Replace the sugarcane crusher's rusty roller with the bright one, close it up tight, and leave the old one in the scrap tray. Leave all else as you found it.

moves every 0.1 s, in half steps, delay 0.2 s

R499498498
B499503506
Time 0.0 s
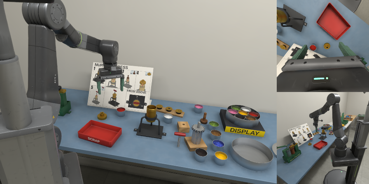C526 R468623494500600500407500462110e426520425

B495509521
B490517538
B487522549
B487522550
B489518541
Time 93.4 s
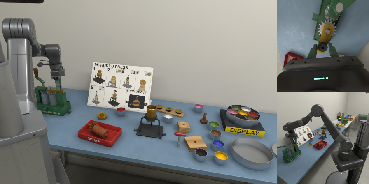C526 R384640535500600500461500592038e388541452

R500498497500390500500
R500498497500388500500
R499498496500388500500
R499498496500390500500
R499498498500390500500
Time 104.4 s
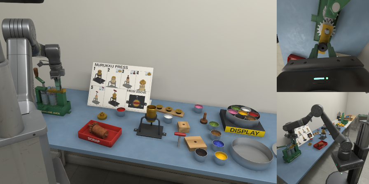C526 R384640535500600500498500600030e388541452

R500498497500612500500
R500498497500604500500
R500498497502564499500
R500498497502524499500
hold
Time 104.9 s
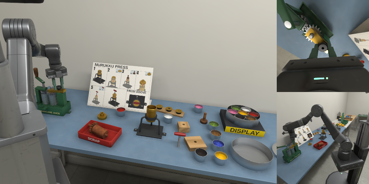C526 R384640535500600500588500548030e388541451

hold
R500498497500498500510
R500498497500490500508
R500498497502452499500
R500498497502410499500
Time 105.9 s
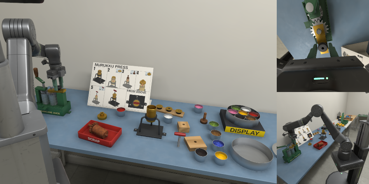C526 R384640535500600500514500599038e388541451

R499498498500388500500
R500498497500390500500
R500498497500390500500
R500498497500388500500
R500498497500388500500
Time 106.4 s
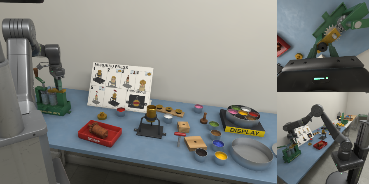C526 R384640535500600500421500562038e388541451

R500498497500390500500
R500498497500390500500
R499498498500388500500
R499498498500388500500
R500498497502388499500
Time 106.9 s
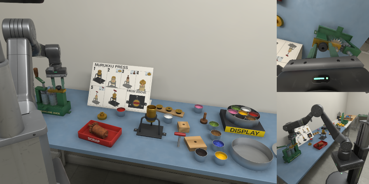C526 R384640535500600500404500473038e388541451

R500498497502388499500
R499498496500390500500
R499500498500390500500
R500498497500388500500
R500498497500388500500
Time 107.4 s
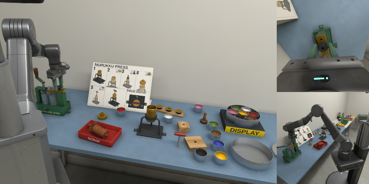C526 R384640535500600500486500401038e388541452

R500498497500390500500
R499498498500390500500
R499498498500388500500
R500498497500388500500
R500498497500388500500
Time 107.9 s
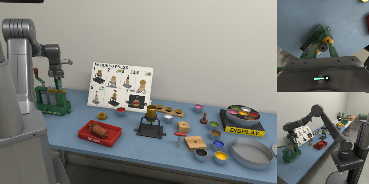C526 R384640535500600500579500438038e388541452

R500498497501396502479
R500498497501436502500
R500498497502486499500
R499498498502544499500
R499498498500590500500
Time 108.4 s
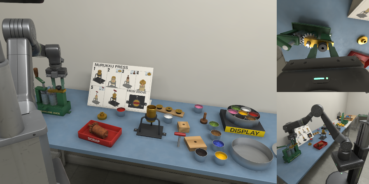C526 R384640535500600500600500502038e388541451

R500498497500608500500
R500498497500610500500
R500498497500612500500
R500498497500612500500
R500498497500612500500
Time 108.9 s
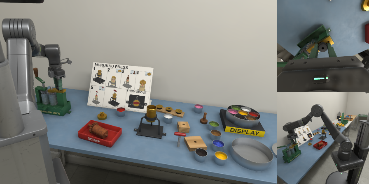C526 R384640535500600500560500420031e388541451

R500498497500612500500
R500498497500612500500
R500498497500612500500
R500498497500610500500
R500498497500610500500
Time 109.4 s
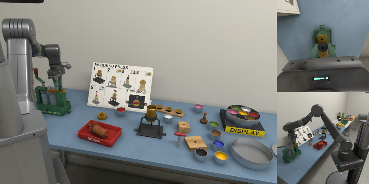C526 R384640535500600500460500408031e388541452

R500498497500612500500
R500498497500612500500
R500498497500612500500
R500498497500612500500
R500498497500612500500
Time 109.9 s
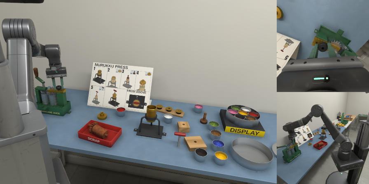C526 R384640535500600500401500488031e388541452

R500498497500610500500
R500498497500610500500
R500498497500612500500
R500498497500612500500
R500498497500612500500
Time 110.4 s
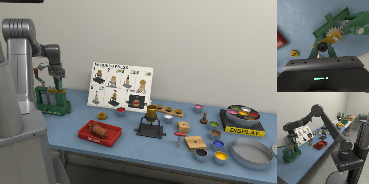C526 R384641535500600500440500580031e388541452

R500498497500612500500
R500498497500612500500
R500498497500610500500
R500498497500610500500
R500498497500612500500
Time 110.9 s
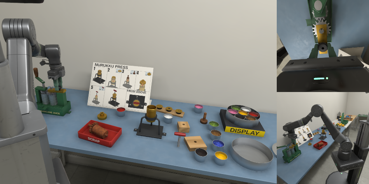C526 R384641535500600500539500592031e388541451

R500498497500604500500
R500498497500566500500
hold
hold
R500498497500500500500
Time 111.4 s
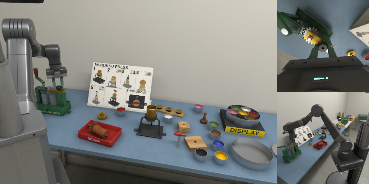C526 R384641535500600500590500544031e388541451

R500498497500500500510
R500498497500498500508
R500498497500490500500
R500498497500456500500
R499498498500418500500
R499498498500400500500
R500498497500396500500
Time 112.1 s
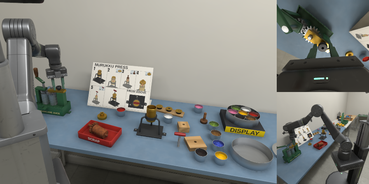C526 R384641535500600500577500564039e388541452

R500498497500396500500
R500498497500396500500
R499498498500396500500
R499498498500396500500
R500498497500396500500
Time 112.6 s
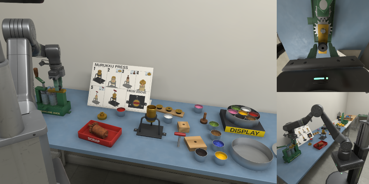C526 R384641535500600500491500600039e388541452

R500500497500396500500
R500498497500396500500
R500498497500396500500
R500498497500396500500
R500498497500396500500
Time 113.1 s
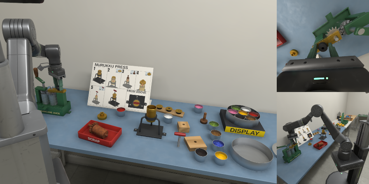C526 R384641535500600500412500548039e388541452

R499498498500396500500
R499498498500396500500
R499498496500394500500
R499498496502394499500
R500498497502396499500
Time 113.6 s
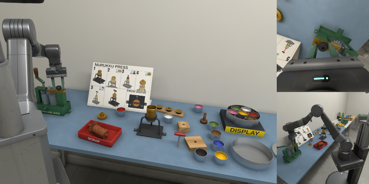C526 R384641535500600500407500463039e388541452

R499498498500396500500
R499498498500396500500
R500498497500396500500
R500498497500396500500
R500498497500404500479
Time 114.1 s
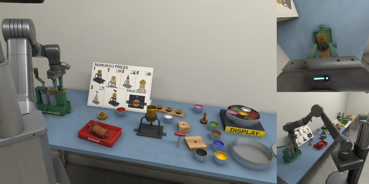C526 R384641535500600500490500401039e388541452

R500500497500440500500
R500498497500488500500
R499498498500542500500
R499498498500582500500
R499498498500600500500
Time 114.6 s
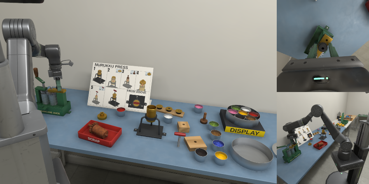C526 R384641535500600500538500407033e388541452

R499498498500604500500
R499498498502604499500
R499498498500604500500
R499498498500604500500
R499498498500604500500
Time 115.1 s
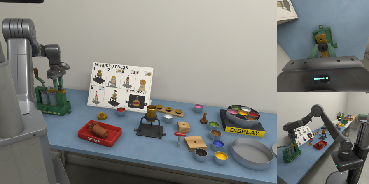C526 R384641535500600500448500415031e388541452

R499498498500604500500
R499498498500604500500
R499498498500604500500
R499498498500604500500
R499498498500604500500
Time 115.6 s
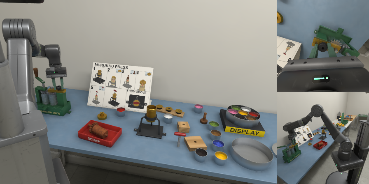C526 R384641535500600500400500495031e388541452

R500498497500604500500
R500498497500604500500
R500498497500604500500
R500498497500604500500
R500498497500604500500
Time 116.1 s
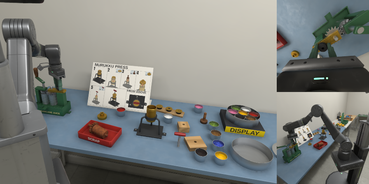C526 R384641535500600500440500580031e388541452

R500498497500604500500
R500498497500604500500
R500498497500596500500
R500498497500586500500
R499498498500574500500
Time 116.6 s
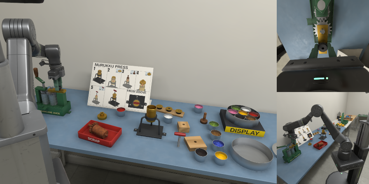C526 R384641535500600500532500595031e388541452

R499498498500562500500
R500498497500552500500
R500498497500542500500
R500498497500530500500
R500498497500520500500
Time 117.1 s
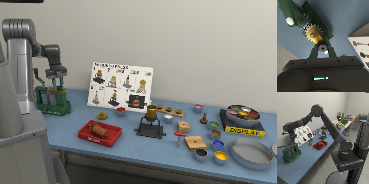C526 R384641535500600500576500565031e388541452

hold
hold
R500498497500502500517
hold
hold
hold
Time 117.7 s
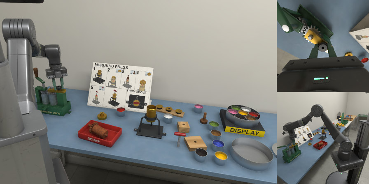C526 R384641535500600500585500553031e388541452

hold
hold
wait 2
R499484498
R500466497502500499505
R499436490
